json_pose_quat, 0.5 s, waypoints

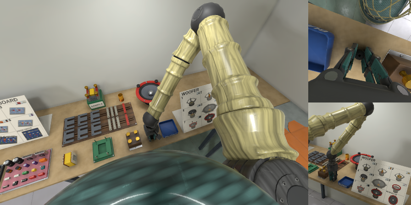R 464 -127 21, 1 0 -100, -3 100 0, 23. Base. Head -19 52. Camera 121 -26 846, 58 -20 -79, -33 -94 0
{"arm": {"position": [0.464, -0.127, 0.021], "rotation": [0.003, -0.015, 1.000, -0.001], "gripper": 0.023}, "base": [0.000, 0.000, 0.000], "head": [-0.334, 0.908]}

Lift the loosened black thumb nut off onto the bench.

{"arm": {"position": [0.464, -0.126, 0.020], "rotation": [0.003, -0.016, 1.000, -0.001], "gripper": 0.040}}
